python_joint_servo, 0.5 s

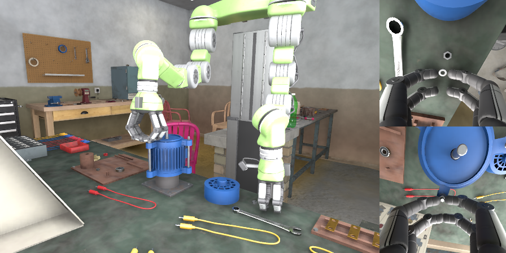R joints -21 26 45 36 135 126 49, 615 5 173, 8 2 -100, -30 95 0, 6, tips 18 -11 131, 18 11 131, -18 6 129, -18 -6 129. L joints 18 -19 49 64 34 -116 36, 430 332 0, -2 8 -100, -97 -26 0, 16, tips 18 16 130, 18 -16 131, -18 -15 130, -18 15 131. Torso joints 801. Base. Camera 1076 572 356, -75 -64 -18, -65 76 1
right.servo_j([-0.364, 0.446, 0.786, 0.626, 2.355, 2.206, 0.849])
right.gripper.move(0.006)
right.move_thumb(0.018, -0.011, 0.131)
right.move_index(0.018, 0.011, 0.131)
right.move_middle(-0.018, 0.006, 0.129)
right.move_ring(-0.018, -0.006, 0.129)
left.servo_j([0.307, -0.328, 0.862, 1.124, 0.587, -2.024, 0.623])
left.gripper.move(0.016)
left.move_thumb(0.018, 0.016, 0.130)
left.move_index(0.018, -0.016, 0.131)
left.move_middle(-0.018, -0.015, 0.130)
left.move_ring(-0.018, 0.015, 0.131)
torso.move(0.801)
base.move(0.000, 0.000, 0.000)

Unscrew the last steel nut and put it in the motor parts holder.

right.servo_j([-0.357, 0.422, 0.912, 0.454, 2.461, 2.165, -0.246])
right.gripper.move(0.000)
right.move_thumb(0.018, 0.003, 0.121)
right.move_index(0.018, -0.013, 0.115)
right.move_middle(-0.018, -0.012, 0.117)
right.move_ring(-0.018, 0.012, 0.117)
left.servo_j([0.306, -0.312, 0.827, 1.137, 0.583, -2.016, 0.620])
left.move_thumb(0.018, 0.015, 0.131)
torso.move(0.806)
